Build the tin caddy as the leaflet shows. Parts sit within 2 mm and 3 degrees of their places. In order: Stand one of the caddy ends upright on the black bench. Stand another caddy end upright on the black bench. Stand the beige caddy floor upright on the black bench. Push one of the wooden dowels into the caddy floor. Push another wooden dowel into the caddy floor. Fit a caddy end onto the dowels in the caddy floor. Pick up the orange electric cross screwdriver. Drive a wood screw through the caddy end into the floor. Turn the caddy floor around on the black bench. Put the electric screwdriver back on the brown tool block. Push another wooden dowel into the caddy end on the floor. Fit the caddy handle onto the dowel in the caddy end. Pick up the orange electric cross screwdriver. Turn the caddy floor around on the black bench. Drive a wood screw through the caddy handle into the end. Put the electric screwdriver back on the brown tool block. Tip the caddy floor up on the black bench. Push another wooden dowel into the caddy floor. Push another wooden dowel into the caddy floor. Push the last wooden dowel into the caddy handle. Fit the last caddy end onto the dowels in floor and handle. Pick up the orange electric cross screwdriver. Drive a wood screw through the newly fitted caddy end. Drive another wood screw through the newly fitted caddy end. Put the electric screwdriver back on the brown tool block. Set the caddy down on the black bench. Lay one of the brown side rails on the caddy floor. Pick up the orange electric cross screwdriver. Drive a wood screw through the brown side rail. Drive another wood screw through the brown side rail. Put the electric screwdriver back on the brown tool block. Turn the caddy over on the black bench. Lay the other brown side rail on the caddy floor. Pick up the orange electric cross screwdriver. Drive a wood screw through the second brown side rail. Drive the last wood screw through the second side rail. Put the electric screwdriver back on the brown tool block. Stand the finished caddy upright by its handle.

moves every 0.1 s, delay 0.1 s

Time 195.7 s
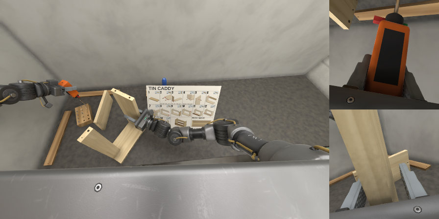C558 R448645338413500549549501587050e566623298 L360637379532564570409501541042e346562274

R500500500500500500460
R501500500500500500460
R501499500500500500468
hold
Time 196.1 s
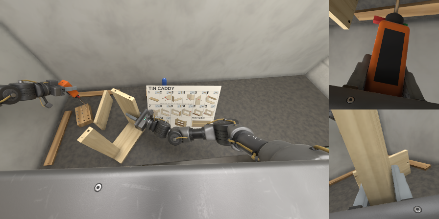C558 R448645338413500549549501587018e566623298 L360637379532564570409501541042e346562274

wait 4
R501499499
hold
hold
R501493499e503498507
R500486498 Le499499501
R500477498496499501500
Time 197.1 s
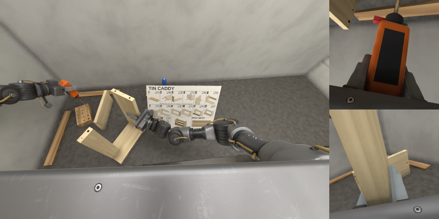C558 R448644338413500549549499587018e567621300 L360637379532564570409501541042e346562274

R500473497490500504500
R499473493481500507500
R498479488473500509500
R497485484469500509500
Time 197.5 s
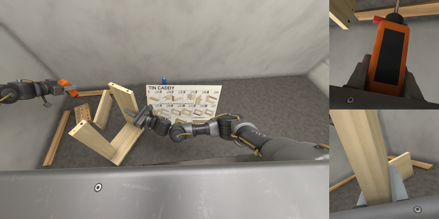C558 R448635336413505548548516586018e571619302 L360636379532564570409501541042e346561274

R496491480468501509500
R496494477468501509500
R496496475467500509500
R496496475467500509500
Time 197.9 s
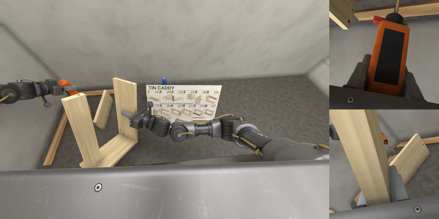C558 R446632328412516545545556570018e572621300 L360636379532564570409501541042e346561274

R495497475467500509500e499503495
R495498474467500509500e499503495
R495498475467500509500e499503495
R496499474468500508500e499505494
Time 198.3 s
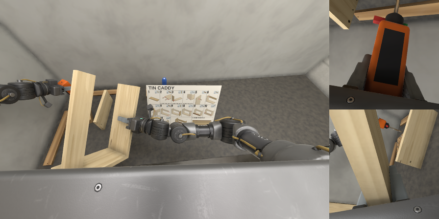C558 R444632319410523536537585538018e571622298 L360637379532564570409501541042e346561274

R496499475468500508500e499506493
R496499474468500509500e499506493
R496498475468500509500e499506492
R496499474468500508500e498507490
